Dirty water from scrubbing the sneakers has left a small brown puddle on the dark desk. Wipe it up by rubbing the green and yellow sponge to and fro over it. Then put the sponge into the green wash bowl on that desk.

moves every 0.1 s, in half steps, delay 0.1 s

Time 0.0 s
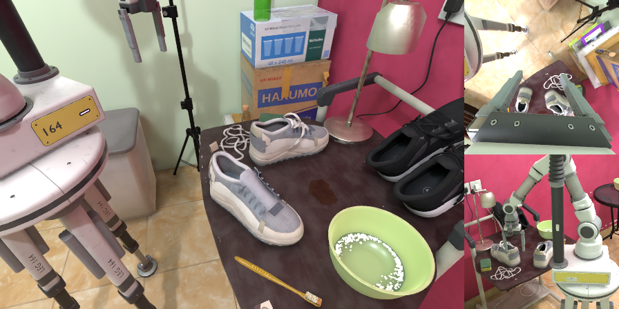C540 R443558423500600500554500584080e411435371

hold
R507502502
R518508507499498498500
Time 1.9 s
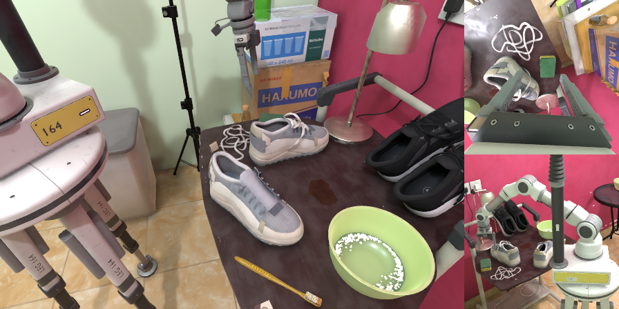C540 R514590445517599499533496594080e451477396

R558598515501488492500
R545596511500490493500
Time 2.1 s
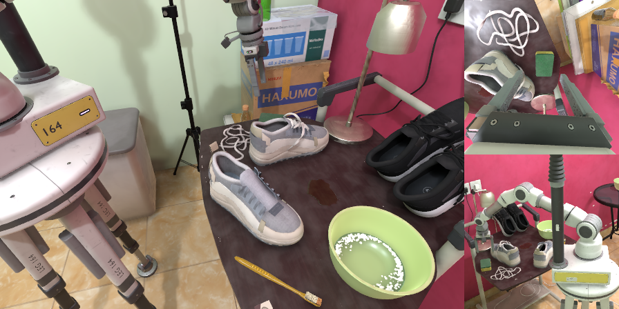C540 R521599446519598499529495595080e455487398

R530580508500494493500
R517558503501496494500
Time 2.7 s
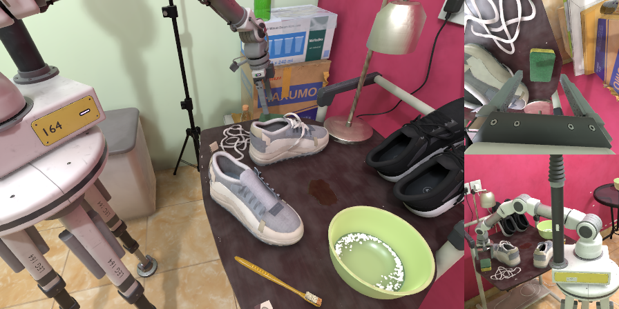C540 R527614447523597500525494597080e459504401

R500500500
R500502500
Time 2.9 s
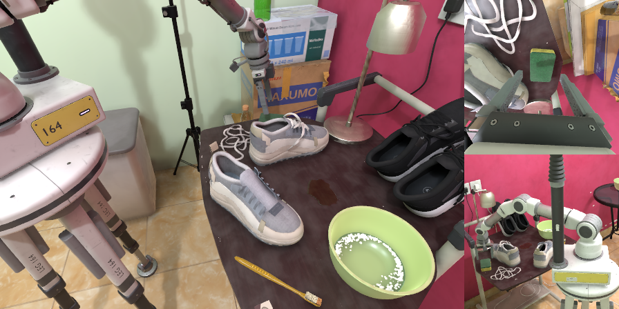C540 R527614447523597500524494597080e459504401

R503510500
R507520500
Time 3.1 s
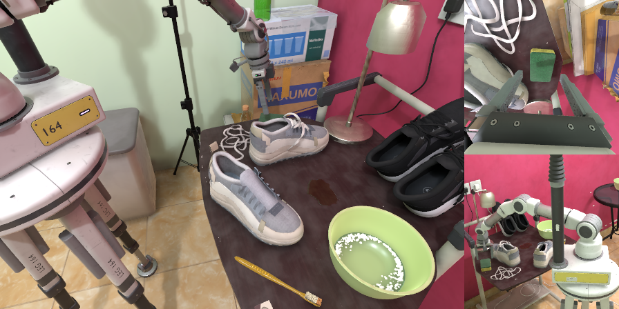C540 R527614447523597500524494597080e459504401

R513540498
R519554499
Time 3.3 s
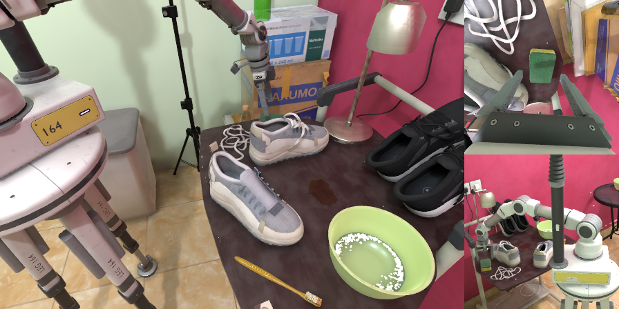C540 R528617447523597500524494597080e460506401

R519566499500498500500
R517560500
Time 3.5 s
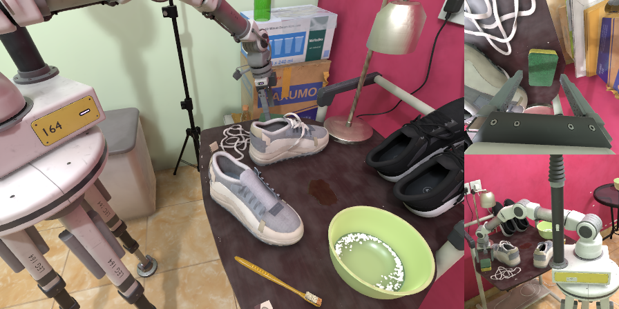C540 R529622447523597500524494597080e460511401

R512548499
R507530500
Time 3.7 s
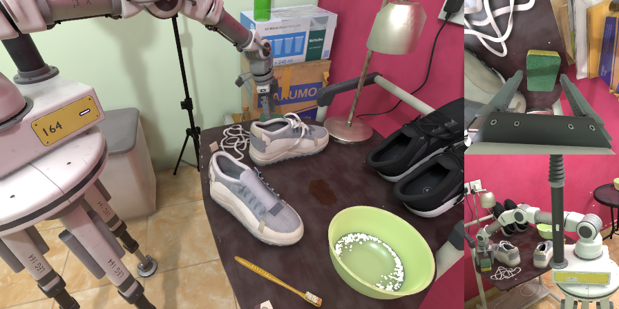C540 R531628447522597500523494597080e461519400

R503514500
hold
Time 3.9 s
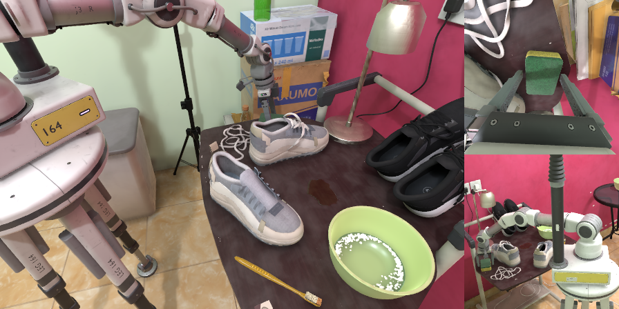C540 R531631447523597501523494597080e461523400

hold
R500500500500500500465
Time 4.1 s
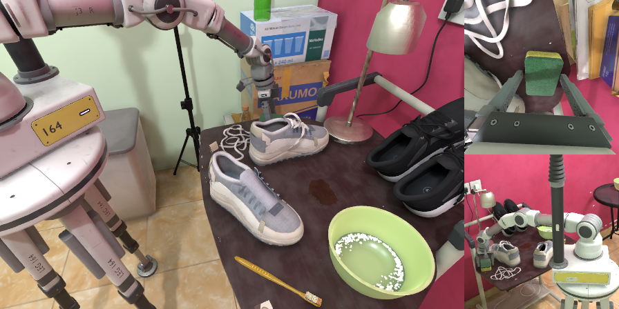C540 R531631447523597501523494597080e461524400

hold
hold
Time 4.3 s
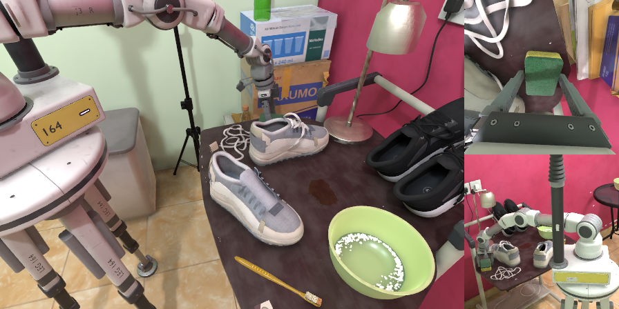C540 R531631447523597501523494597067e461524400

hold
R500500500500500500496
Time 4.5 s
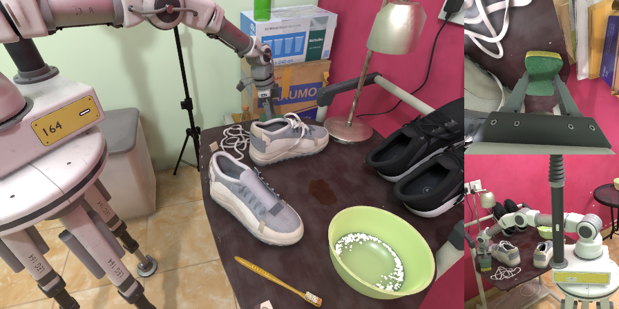C540 R531631447523597501523494597047e461524400

hold
hold
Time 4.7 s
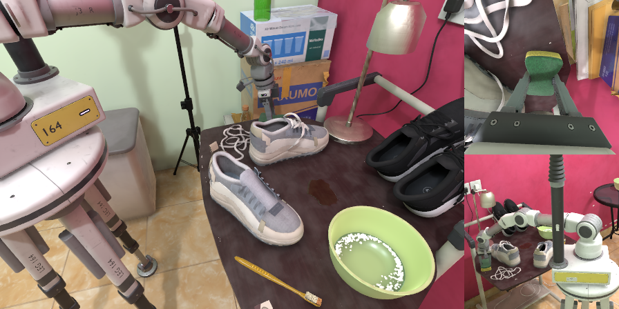C540 R531631447523597501523494597045e461524400

hold
R500490500
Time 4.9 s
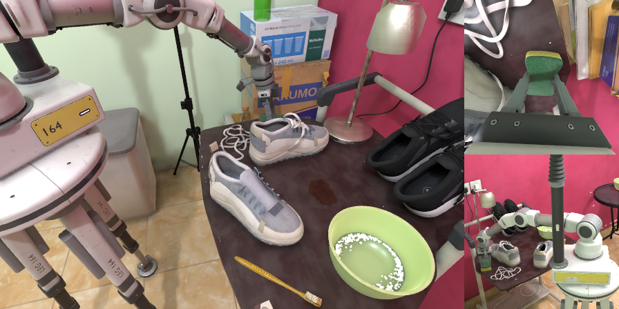C540 R531631447523597501523494597045e461524400

R500472500
R502442499
